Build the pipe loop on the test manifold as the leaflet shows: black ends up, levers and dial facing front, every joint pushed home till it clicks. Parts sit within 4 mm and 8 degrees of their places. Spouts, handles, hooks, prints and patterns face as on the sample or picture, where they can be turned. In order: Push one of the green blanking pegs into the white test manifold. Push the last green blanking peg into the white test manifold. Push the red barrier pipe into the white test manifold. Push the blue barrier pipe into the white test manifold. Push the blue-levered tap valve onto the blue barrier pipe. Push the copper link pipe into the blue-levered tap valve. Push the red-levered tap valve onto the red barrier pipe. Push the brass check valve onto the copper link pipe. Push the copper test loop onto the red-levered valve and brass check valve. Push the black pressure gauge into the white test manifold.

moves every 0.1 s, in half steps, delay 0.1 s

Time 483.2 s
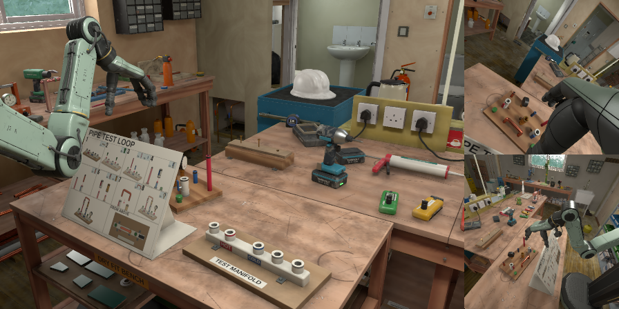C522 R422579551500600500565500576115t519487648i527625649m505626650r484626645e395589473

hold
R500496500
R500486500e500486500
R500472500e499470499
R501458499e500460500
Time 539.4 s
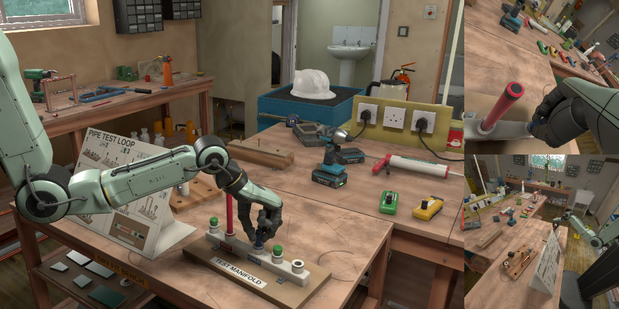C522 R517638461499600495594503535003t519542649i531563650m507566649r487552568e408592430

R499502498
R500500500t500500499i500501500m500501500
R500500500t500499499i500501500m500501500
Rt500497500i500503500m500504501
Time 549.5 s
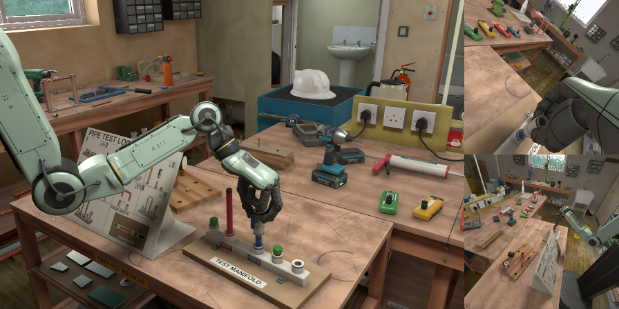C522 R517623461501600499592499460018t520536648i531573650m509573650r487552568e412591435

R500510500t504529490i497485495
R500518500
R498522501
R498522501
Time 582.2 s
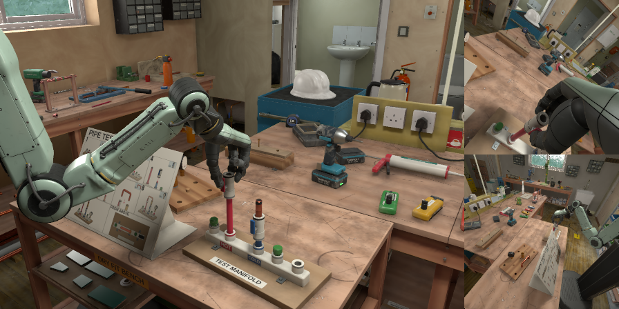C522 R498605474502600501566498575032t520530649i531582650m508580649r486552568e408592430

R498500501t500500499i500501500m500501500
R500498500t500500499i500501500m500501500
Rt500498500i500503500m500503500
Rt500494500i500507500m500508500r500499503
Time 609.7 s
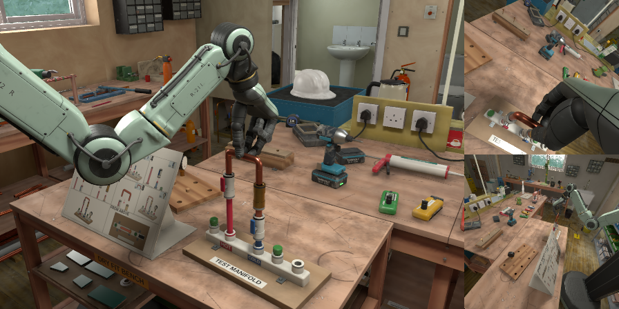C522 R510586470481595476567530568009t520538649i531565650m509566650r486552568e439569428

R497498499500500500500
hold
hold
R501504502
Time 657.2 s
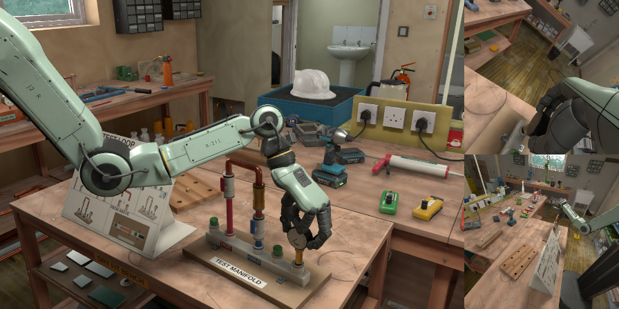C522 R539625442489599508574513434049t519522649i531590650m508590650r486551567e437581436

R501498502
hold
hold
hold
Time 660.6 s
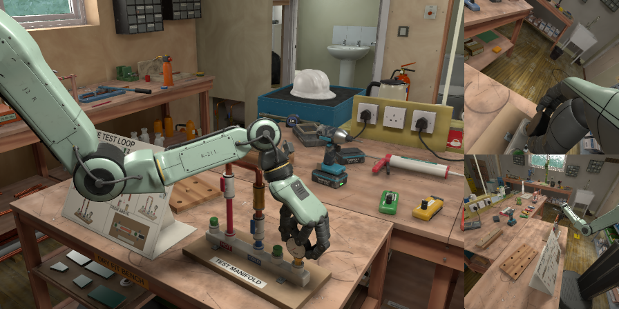C522 R539631441491599510574513435049t519521649i531589650m508589650r486551567e434583435

R497502499t502524495i499488498m500489497
R499508498t500508499i499496499m500496499
R497504499t500499500i499500500m499500500
R497500499i500501500m500501500
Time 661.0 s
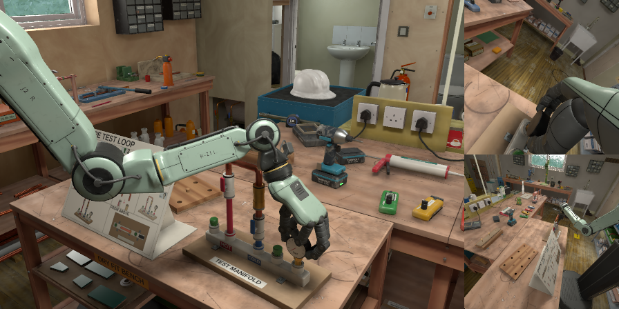C522 R539631441491599510575513435051t519520649i531590650m508590650r486551567e435583435

R498498501t500499500
R498496501501500502500i500501500m500501500
Rt500498500i500503500m500503500
Rt500494500i500507500m500507500r500499503
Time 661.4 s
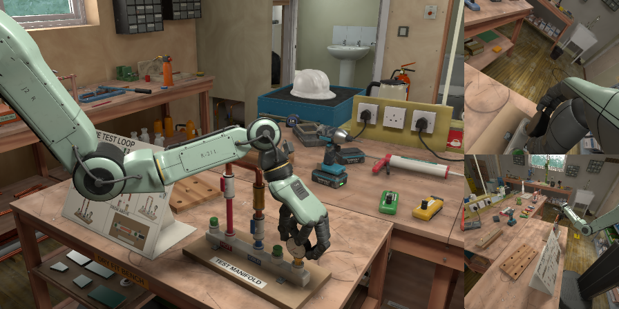C522 R538631441490599510574514435055t519518649i531592650m508593650r486551567e435582435

Rt500492500i500510500m500510500r500497507
Ri500507500m500507500r500498509
Rt500497500i500503500m500503500r500498508
Rr500500505
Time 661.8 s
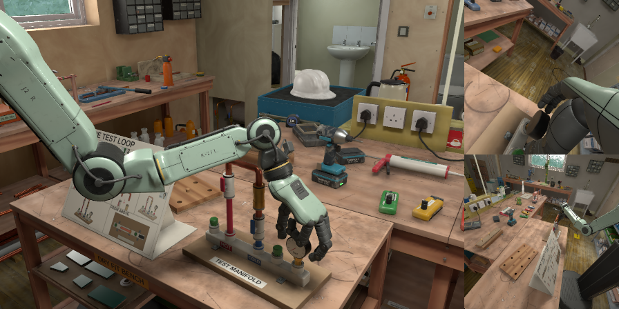C522 R538631441490599510574514435071t519511649i531601650m508601650r486549575e435582435

R500500500r500500503
hold
hold
R500486500
R500470500
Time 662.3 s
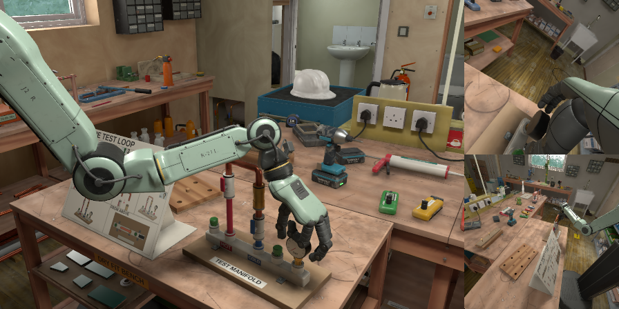C522 R538631441490599510574514435071t519511649i531601650m508601650r486549579e435582435

R500450496
R498438488500502500500
R493438456500508500500
R487446423501516502500
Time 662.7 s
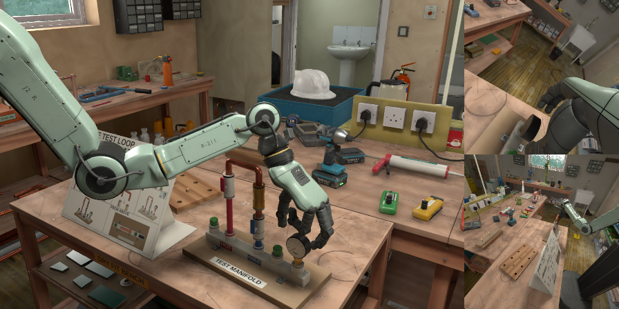C522 R538621440491599511574514434071t519511649i531601650m508601650r486549579e436582435

R484456405501520502500
R483464398498520501500
R483468398498520501500
R481472399500520500500
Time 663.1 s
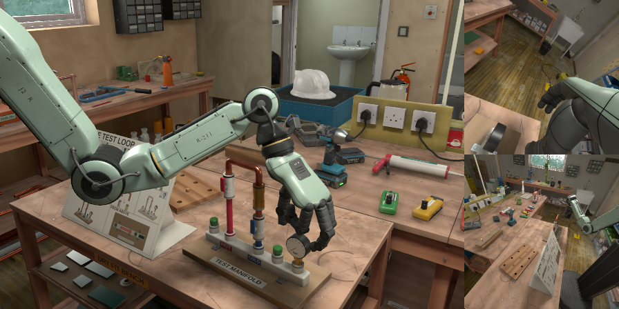C522 R535610418492599512563514424071t519511649i531601650m508601650r486549579e437582427

R481474399500520500500
R483478398498520501500
R485486411498518501500
R487496428498514501500
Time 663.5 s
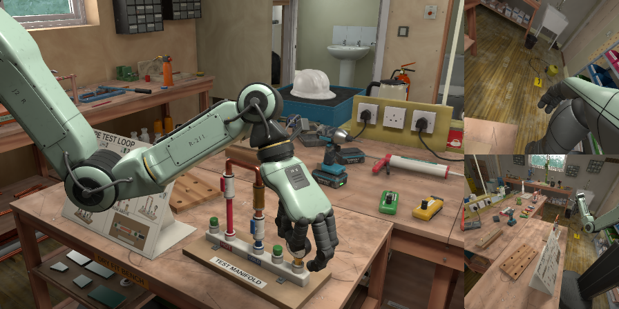C522 R531605398494599513552514416071t519511649i531601650m508601650r486549579e438581421

R492506450498510501500
R495514473498506501500
R497510490
R499504498
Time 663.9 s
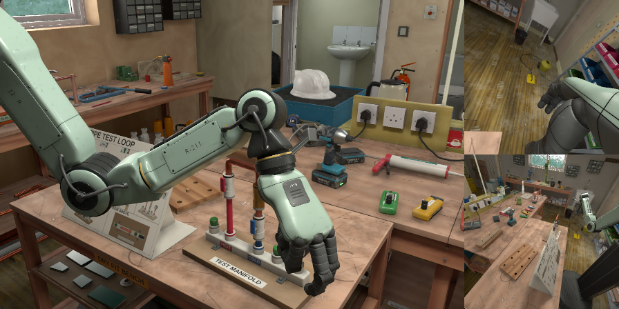C522 R529606386495599514545515412071t519511649i531601650m508601650r486549579e438581417

hold
hold
hold
hold
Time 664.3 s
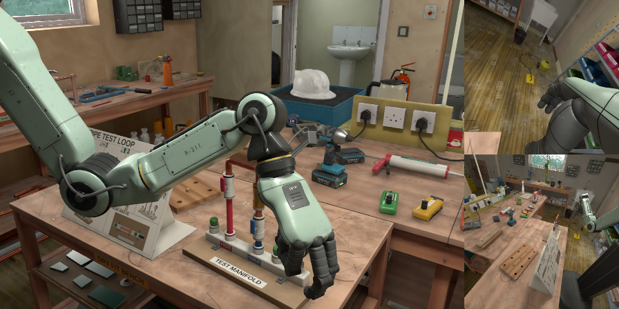C522 R529606386495599513545514412071t519511649i531601650m508601650r486549579e437581417

hold
hold
hold
hold
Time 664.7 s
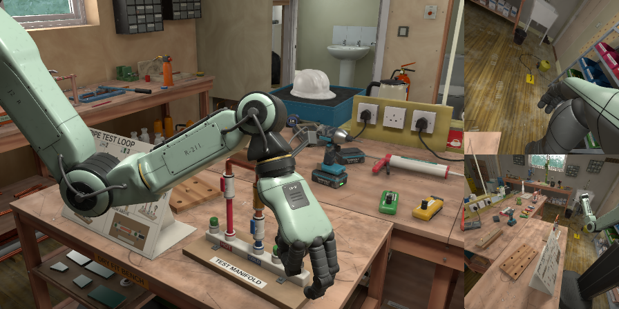C522 R529606386495599513545514412071t519511649i531601650m508601650r486549579e437581417

done
